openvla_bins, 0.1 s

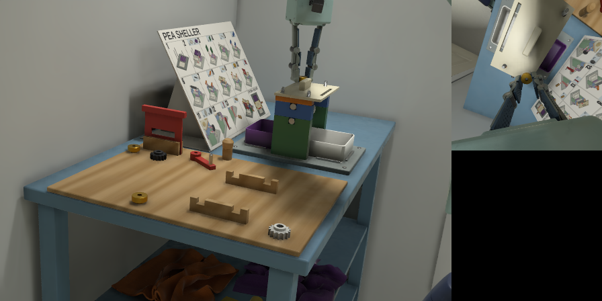R 188 -191 1356, -6 95 32, -94 5 -34, 25. Base. Camera 1262, 6 -95 -31

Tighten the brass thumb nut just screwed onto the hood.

128 128 128 128 128 128 0 128 128 128
